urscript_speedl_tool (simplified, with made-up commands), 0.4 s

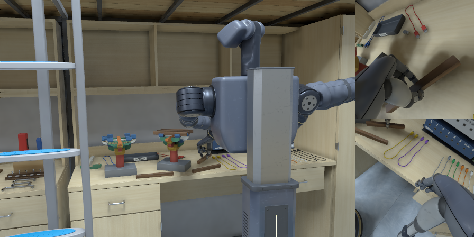R 545 321 1477, -18 96 -21, -40 12 91, 96, tips 15 -12 123, 21 106 124, 4 106 125, -13 107 122, -28 104 102. L 153 428 1704, 0 100 0, 87 0 -49, 5, tips 17 -32 125, 15 -61 126, 6 -44 67, -10 -41 60, -22 -40 54. Base. Camera 478, 0 11 99, 100 2 0

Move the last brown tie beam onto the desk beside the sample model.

right: speedl(in_tool([0.000, 0.000, 0.000, 0.00, 0.00, 0.00]), a=5)
right: rq_move(0)
right: set_thumb([0.000, 0.000, 0.000])
right: set_index([0.000, 0.000, 0.000])
right: set_middle([0.000, 0.000, 0.000])
right: set_ring([0.000, 0.000, 0.000])
right: set_little([0.000, 0.000, 0.000])
left: speedl(in_tool([-0.004, 0.002, 0.024, -0.01, -0.03, 0.07]), a=5)
left: rq_move(255)
left: set_thumb([0.000, 0.000, 0.000])
left: set_index([0.000, 0.000, 0.000])
left: set_middle([0.000, 0.000, 0.000])
left: set_ring([0.000, 0.000, 0.000])
left: set_little([0.000, 0.000, 0.000])
set_base([0.000, 0.000, 0.000])
